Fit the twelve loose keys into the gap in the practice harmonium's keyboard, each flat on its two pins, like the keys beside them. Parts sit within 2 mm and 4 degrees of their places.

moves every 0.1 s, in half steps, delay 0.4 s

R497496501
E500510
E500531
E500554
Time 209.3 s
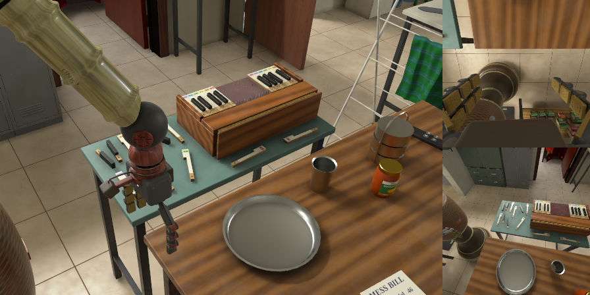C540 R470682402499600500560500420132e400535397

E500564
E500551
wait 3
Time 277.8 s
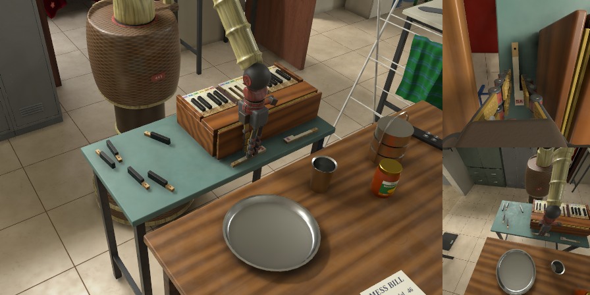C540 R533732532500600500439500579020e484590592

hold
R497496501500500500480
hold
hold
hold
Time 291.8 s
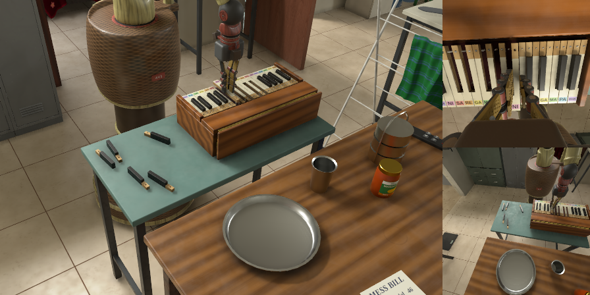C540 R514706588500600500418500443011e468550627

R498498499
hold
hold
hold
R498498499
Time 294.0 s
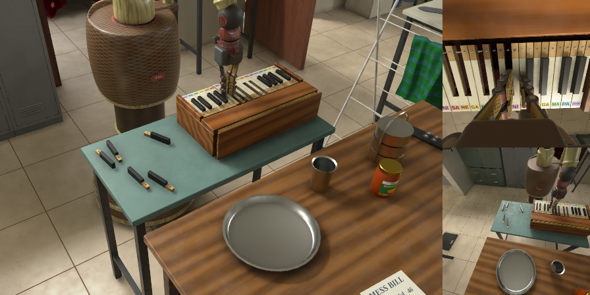C540 R514710587500600500418500443011e470552625

R498498499500500500505
hold
R497498501
hold
hold
hold
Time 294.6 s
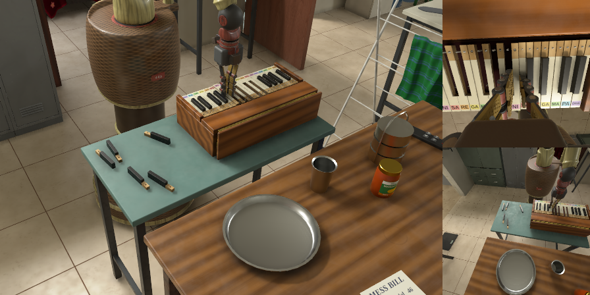C540 R514710587500600500418500443012e470552625

hold
R497482501500500500503
R496466500500502500500
R493458496499510497500
R481466492501522498500
R459480479500548500500
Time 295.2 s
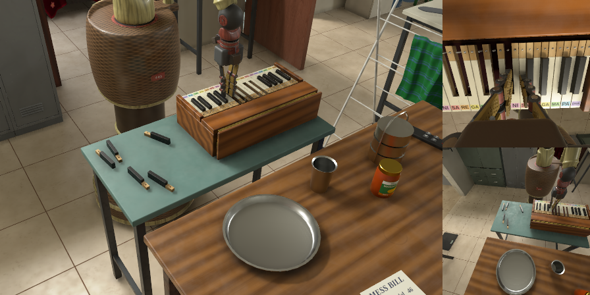C540 R514710587499600500418500443016e470552625

R439492466500576500500
R425496458500594500500
R419496457500602500500
R419498457500604500500
R419498457500604500500
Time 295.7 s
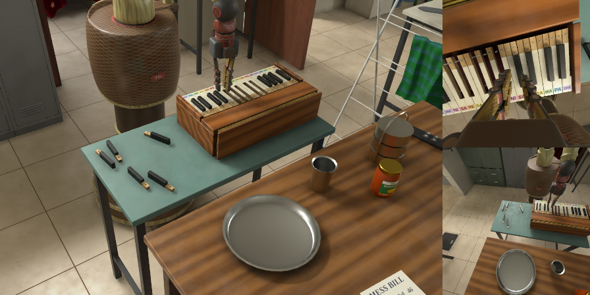C540 R508703584500600500406500466019e464547627

R419498457500604500500
R418498454499604502500
R418502454499604502500
R420512455499604502500
R419542457500604500500
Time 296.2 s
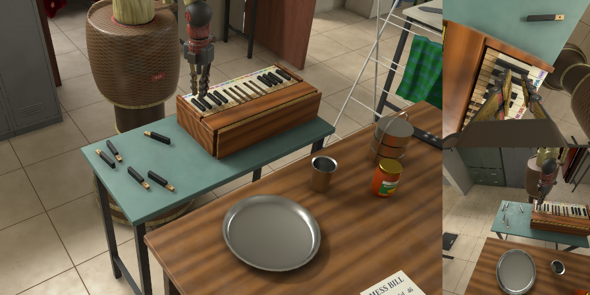C540 R487702572501600500418501557019e454546621

R420576455500604500500
R427598459499594502500
R438600467499578502500
R461576480499550502500
R481546492497524501500
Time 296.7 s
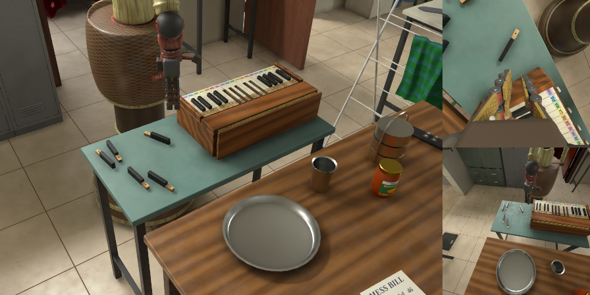C540 R466709560501600501501499600019e445548613

R496518500
R500504504
hold
hold
hold
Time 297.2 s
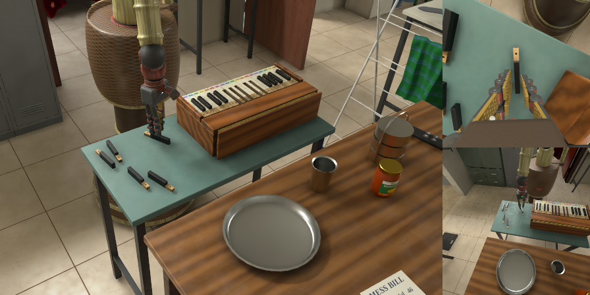C540 R454729554500600501550499587019e441564596

hold
R501496503
hold
hold
hold
R501504503
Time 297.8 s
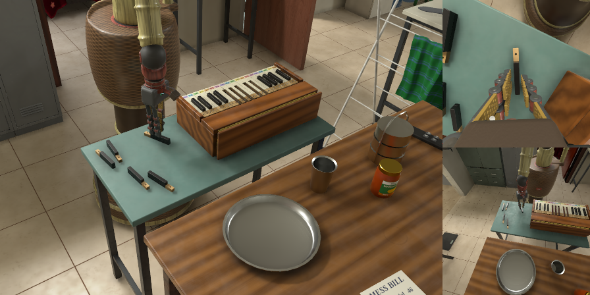C540 R455729554500600500549500587019e442564596

R501512503
R501518503
R499518502
R499510502
R499502502
hold
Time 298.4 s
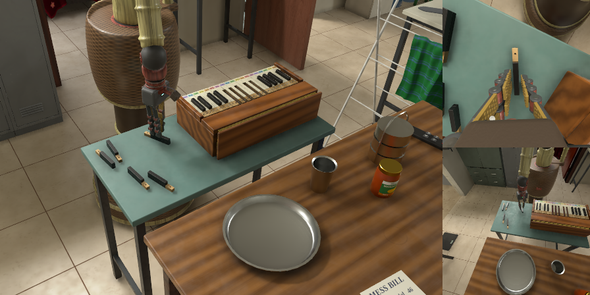C540 R455731554500600500549500587019e442565595

R499496502500500500481
hold
hold
hold
hold
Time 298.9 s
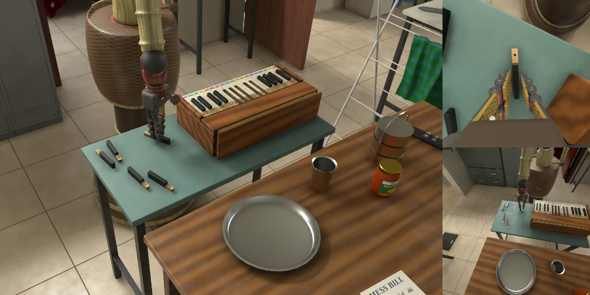C540 R455734554500600500549500587019e443568594

hold
hold
hold
hold
hold
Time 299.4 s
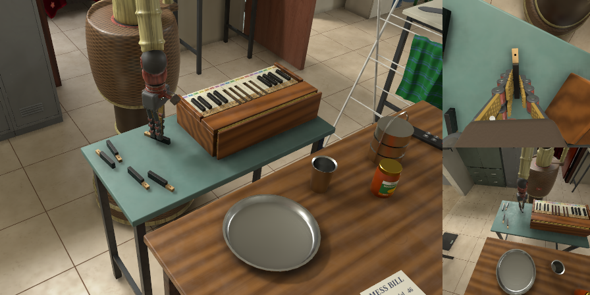C540 R455734554500600500549500587012e443568594

R501484503
R501464503
R499432502
R501406503500498500500
R508390506500492500500
R519388515502482501500
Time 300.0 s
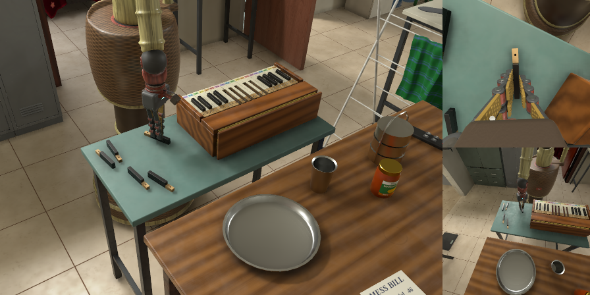C540 R455733554500600500549500587011e443567594

R549400531502456501500
R581420547502430501500
R600452559502416501500
R607480563502408501500
R609496564503404499500
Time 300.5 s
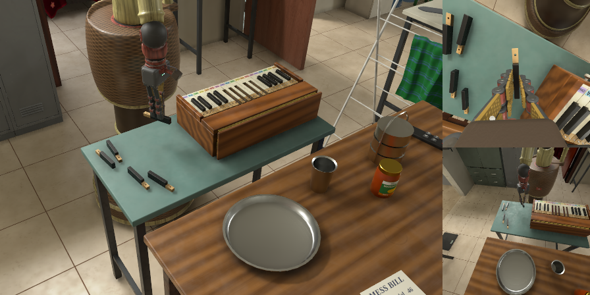C540 R457709555500600499544501590011e440550609

R609498564501404498500
R607498563501406498500
R606496565501406498500
R606498565503404499500
R607498563503404499500
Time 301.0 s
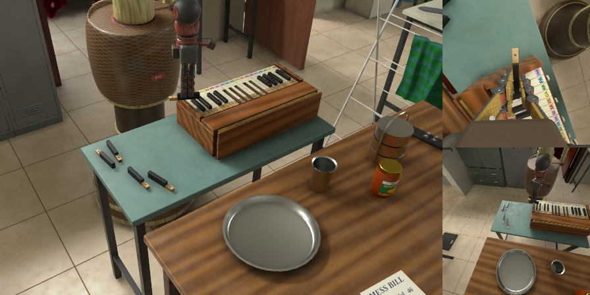C540 R482698570499600499470500595011e450544622

R607498563504406497500
R607496563502406496500
R604498564501404498500
R603498561501406498500
R589502554501420498500
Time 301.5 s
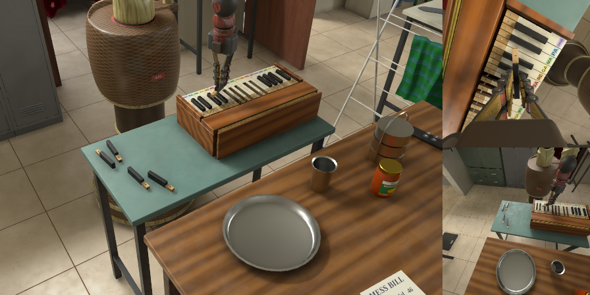C540 R514698588499600499405499530011e466546631

R571506542501438498500
R539516525501462498500
R513524509501484498500
R501518503
hold
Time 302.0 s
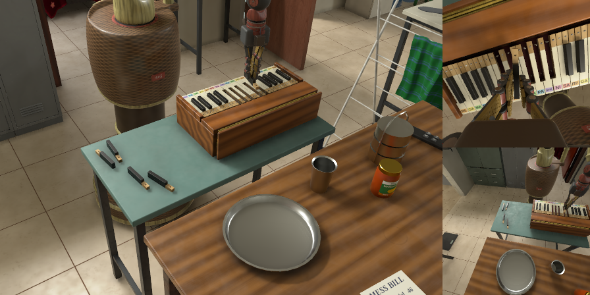C540 R538699602499600499409499458011e477550636

hold
hold
hold
hold
R496496500
